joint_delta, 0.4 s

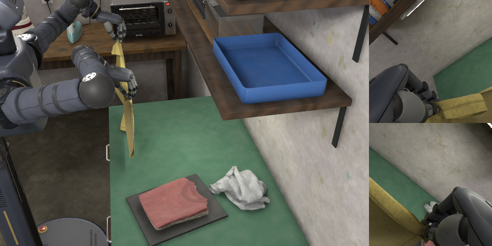R joints 111 31 -93 135 62 -94 103, 437 -57 1151, 18 0 -98, 98 0 18, 0, tips 14 39 125, 22 52 126, 2 52 126, -12 47 122, -28 49 109. L joints 94 68 -54 135 76 -96 60, 436 252 1239, 18 0 -98, -98 0 -18, 0, tips 14 -39 125, 22 -50 126, 4 -50 125, -12 -47 122, -27 -49 109. Torso joints 748. Base. Camera 389 -1311 1856, 16 81 -56, 98 -21 -2

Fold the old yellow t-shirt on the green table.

R473503472462437529471501t505535483i496477489m502490494r500501500l500501500 L463488479472433545484501t505464482i497519491m500508496r500499500l500500500 B500500500
